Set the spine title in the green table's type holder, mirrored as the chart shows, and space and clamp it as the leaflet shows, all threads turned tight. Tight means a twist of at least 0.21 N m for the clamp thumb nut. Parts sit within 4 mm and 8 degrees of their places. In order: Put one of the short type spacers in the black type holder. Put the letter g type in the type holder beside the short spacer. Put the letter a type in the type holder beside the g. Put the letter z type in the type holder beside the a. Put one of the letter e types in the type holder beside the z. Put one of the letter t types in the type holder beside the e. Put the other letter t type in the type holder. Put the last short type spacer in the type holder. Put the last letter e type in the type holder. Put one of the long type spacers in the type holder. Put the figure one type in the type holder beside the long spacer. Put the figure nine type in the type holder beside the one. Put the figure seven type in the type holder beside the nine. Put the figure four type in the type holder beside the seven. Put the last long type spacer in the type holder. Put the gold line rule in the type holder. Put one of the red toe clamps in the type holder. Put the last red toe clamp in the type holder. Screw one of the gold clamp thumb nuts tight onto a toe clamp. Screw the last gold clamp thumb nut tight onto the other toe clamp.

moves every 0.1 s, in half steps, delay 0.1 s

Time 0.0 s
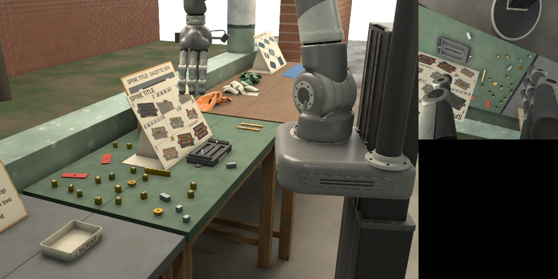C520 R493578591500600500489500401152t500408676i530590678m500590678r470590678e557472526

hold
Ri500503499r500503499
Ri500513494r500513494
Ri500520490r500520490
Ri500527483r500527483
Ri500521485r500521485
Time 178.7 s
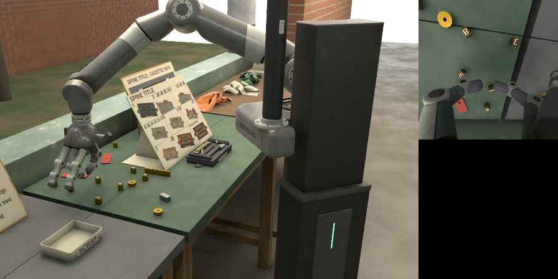C520 R400651570499600493473492404020t500477658i530625657m500520661r470624657e484528586

R462518497501472503500
R477514499501486503500
R485512500501494503500
hold
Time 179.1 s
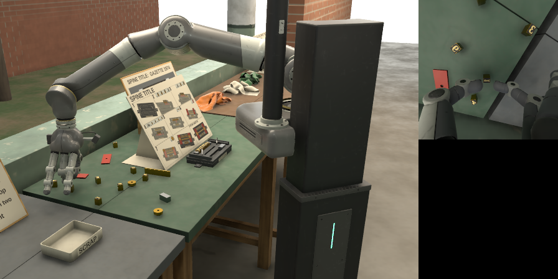C520 R391655569500600492497492400020t500477658i530625657m500520661r470624657e479542584

R500502500
hold
R500500500
hold
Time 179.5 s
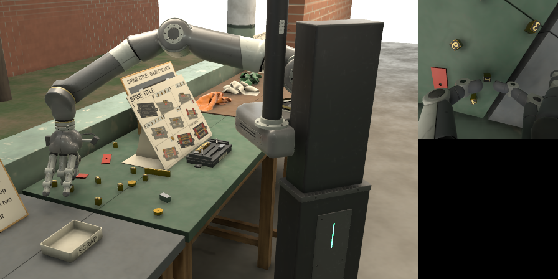C520 R390656570500600493498493400020t500477658i530625657m500520661r470624657e478543583

hold
hold
R503510499
R503524499500498500500t500501499m500498499
R503530499t500502500m500499500
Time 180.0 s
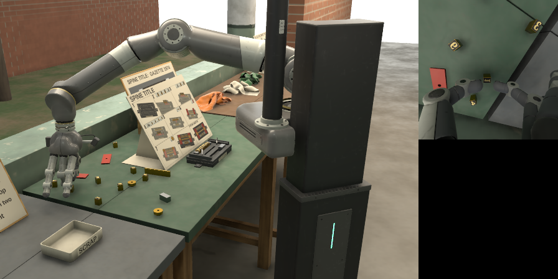C520 R390658569500600493498493400020t500477658i530625657m500520661r470624657e478544583

R500526500t500505500m500495500
R501516498t500505500m500495500
R501506498t500504500m500494500
Rt500500499i500499501m500497498
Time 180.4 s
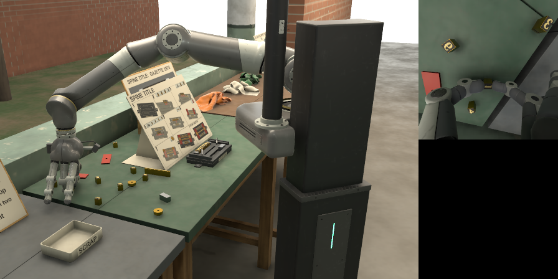C520 R390662569500600493499493400013t500481658i530625657m500517661r470624657e478548583

Rt500502498i500494505m500493496r500495505
Rt500505497i500493506m500490494r500493506
Rt500506497i500492506r500493506
R502498501t500506497i500492506m500490495r500492506
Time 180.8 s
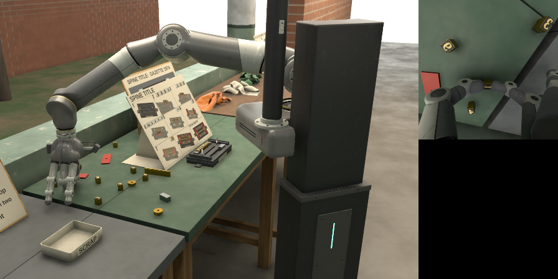C520 R390662569500600493499493400012t500480657i530619662m500516660r470619662e478548583

R500480500i500492506r500492506
R502460501500502500500i500492505r500492506
R515446500500514500500i500492505r500492505
R536444498500530500500i500492505r500493504
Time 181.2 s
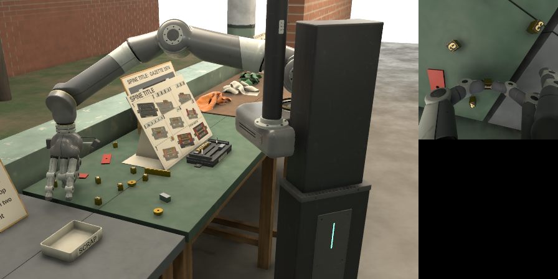C520 R391657569499600493497493400012t500481657i530609669m500516660r470610669e478544583

R559456495500552500500i500492505r500495503e532400487
R577472494501568498500i500492504r500494503e536396463
R586478493501576498500e539404460
R590476493501584498500i500495502r500496502
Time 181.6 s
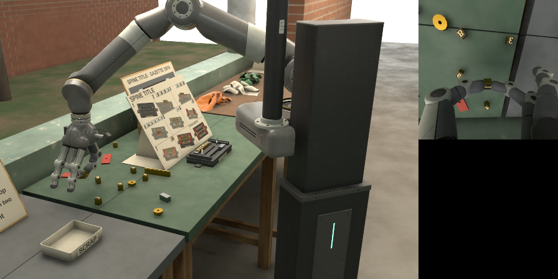C520 R404648568496600494455493411012t500481657i530599674m500516660r470602673e485523580

R598476494502588496500i500496502r500496502
R602476496502592496500
R606476498500596496500
R611476506500600496500r500497501
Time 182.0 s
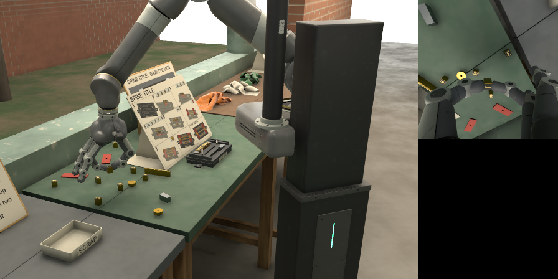C520 R426643567494600498408494461012t500481657i530595676m500516660r470598675e496504571

R613478516500602496500
R611480526500602496500
R610480537500602496500
R609482545498602495500e552462476
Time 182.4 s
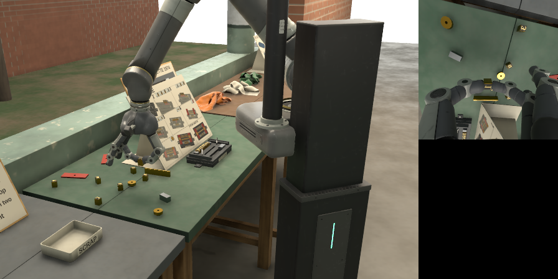C520 R451638572496600501408495538012t500481657i530594677m500516660r470595676e510490563

R608484553498602495500
R603490560498602495500
R595496567497604497500
R585500576497602497500
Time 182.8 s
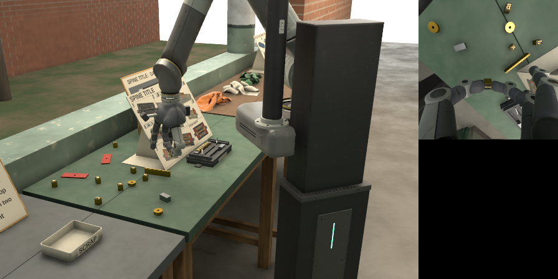C520 R475635584499600501463498593012t500481657i530594677m500516660r470595676e521482561

R576506581497602497500
R567514588498602499500
R558518597498602499500
R554522602498602499500
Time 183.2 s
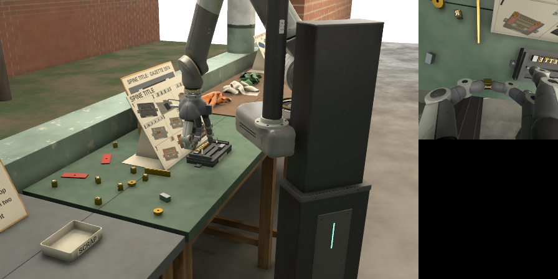C520 R491637602499600499542501591012t500481657i530594677m500516660r470595676e523481567

R550522602500602500500
R549522599501602503500e465530546
R549522599501600503500
R548522595501596503500
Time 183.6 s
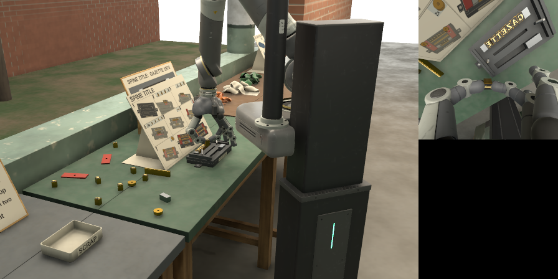C520 R502642625497600498594503533012t500481657i530594677m500516660r470595676e516486577

R543520588501588503500
R535518570502570501500
R526518550502550501500
R515518530502532501500
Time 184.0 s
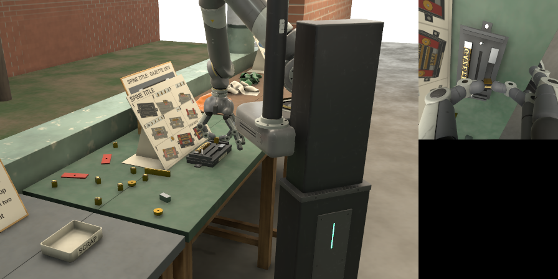C520 R511647642496600500596504472012t500481657i530594677m500516660r470595676e509494588

R509516519502518501500
R505514509500508500500
R501512503500504500500
R500508500
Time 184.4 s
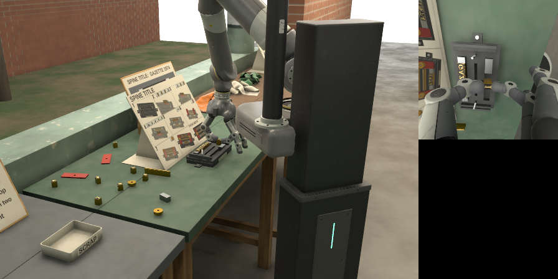C520 R513651646496600501591504460012t500481657i530594677m500516660r470595676e506498593

hold
hold
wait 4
R501508503500498500500
R501518503500496500500
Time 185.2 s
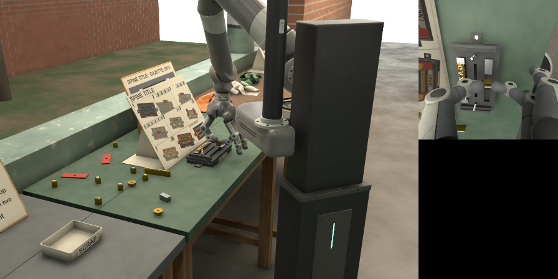C520 R513651646496600501591505459012t500481657i530594677m500516660r470595676e506499593

R501520503
R500516500
R503512497
R503508497501500498500
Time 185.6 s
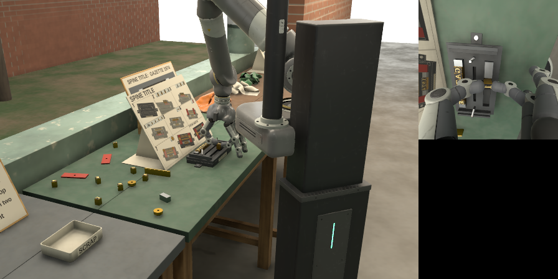C520 R513655647496600501592504461012t500481657i530594677m500516660r470595676e505501596

R500508500496500489500
R497510503493500482500
R499508506494500484500
R503504508497500492500
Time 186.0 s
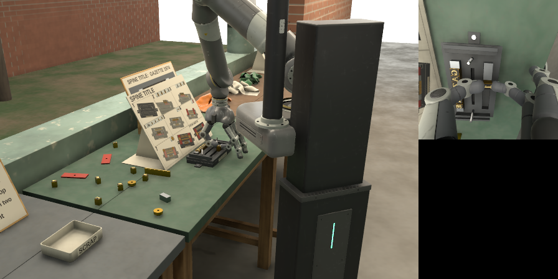C520 R513658647503600498592497461012t500481657i530594677m500516660r470595676e499506594

R504500506499500497500
hold
hold
Rt500503499m500495498
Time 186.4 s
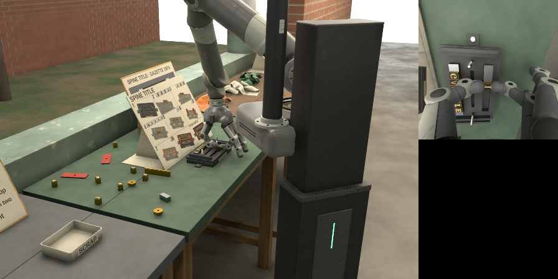C520 R513658647507600497592493461012t500481657i530594677m500516660r470595676e497509593

Rt500499500m500499500
Rt500498500m500501500
Rt500498500m500502500
Rt500498500m500501499
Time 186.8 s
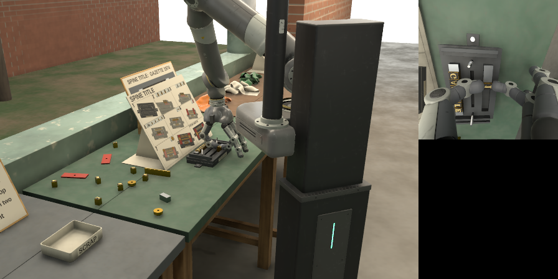C520 R513658647507600497592493461014t500480657i530594677m500517661r470595676e497509593

hold
hold
R499498502
R497488501t500498500
